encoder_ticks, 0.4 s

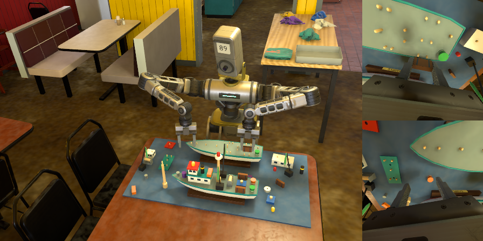R joints 127 51 -125 128 -83 67 -125, 376 -186 136, 17 5 -98, -27 96 0, 66. L joints 121 41 -115 131 -85 72 -94, 347 132 135, 17 1 -99, 0 100 0, 45. Torso joints 313. Base. Camera 1723 229 1212, -80 -26 -55, -27 96 -6
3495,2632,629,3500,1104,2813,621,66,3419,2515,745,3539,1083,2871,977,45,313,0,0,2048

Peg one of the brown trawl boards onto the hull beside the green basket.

3451,2840,647,3450,1034,2908,524,66,3404,2510,735,3545,1059,2857,989,35,312,0,0,2048
